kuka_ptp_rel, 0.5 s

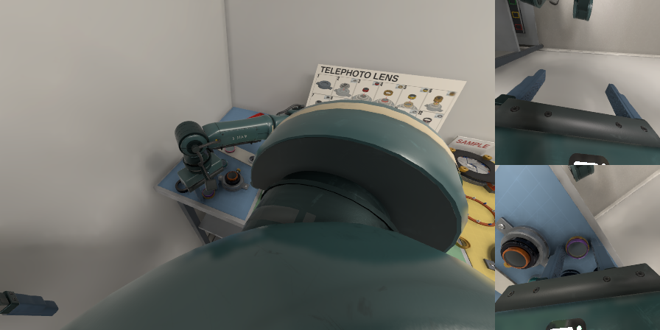R joints 40 61 -51 130 -111 99 -107, 334 -250 866, -1 0 -100, 25 97 0, 48. L joints 77 46 -73 127 87 -102 80, 347 152 958, 1 1 -100, 0 100 1, 110. Torso joints 376. Base. Head -58 47. Camera 72 -67 1304, 36 -58 -73, -85 -53 0

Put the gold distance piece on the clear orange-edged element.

R: PTP_REL {A1 0.69, A2 0.04, A3 0.40, A4 0.30, A5 0.93, A6 0.71, A7 -0.26}
R: GRIP(29.8)
